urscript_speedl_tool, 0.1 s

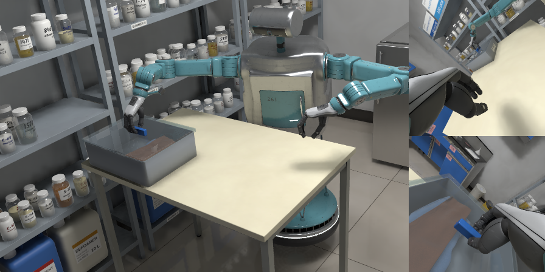R -371 807 1770, -1 100 -1, -65 -1 -76, 10, tips 15 33 123, 20 58 125, 4 59 125. L 293 811 1580, -30 95 3, 95 31 -9, 22, tips 15 -28 125, 21 -65 125, 4 -66 125. Base. Camera 953, -5 44 90, 99 12 0

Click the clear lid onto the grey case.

speedl(in_tool([0.000, 0.000, 0.022, 0.00, 0.00, 0.00]), a=5) # right
rq_move(255) # right
set_thumb([0.000, 0.000, 0.000]) # right
set_index([0.000, 0.000, 0.000]) # right
set_middle([0.000, 0.000, 0.000]) # right
speedl(in_tool([0.000, 0.000, 0.000, 0.00, 0.00, 0.00]), a=5) # left
rq_move(197) # left
set_thumb([0.000, 0.000, 0.000]) # left
set_index([0.000, 0.000, 0.000]) # left
set_middle([0.000, 0.000, 0.000]) # left
set_base([0.000, 0.000, 0.00])
